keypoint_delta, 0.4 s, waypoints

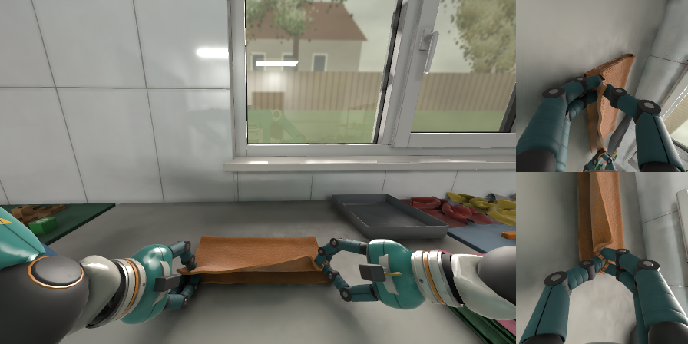R 134 267 282, -58 50 64, 1 -78 62, 0, tips 0 -5 142, 12 7 145, -12 8 145. L -132 272 274, 17 61 77, 0 -79 62, 0, tips 0 7 143, 12 -9 145, -12 -9 145. Base. Head 0 15. Camera 1081, 0 26 97, 100 0 0

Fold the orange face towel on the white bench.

R503494499499519485500483514t500483504i500514502m500512502 L499494498500481516499521485t500515503i500488502m500489502 B500500500 E501500
